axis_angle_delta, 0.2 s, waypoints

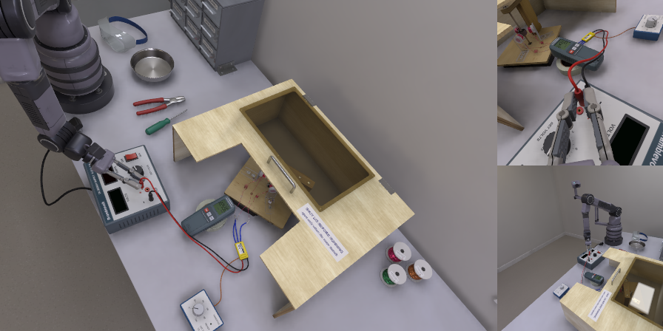R 464 -7 130, 68 56 -48, 64 -77 1, 9. Camera 862 -101 868, -34 42 -84, 56 81 18

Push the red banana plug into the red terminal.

position: -0.4 1.0 -0.7; rotation: 0.95 -0.29 0.11 1.4; gripper: 0.0
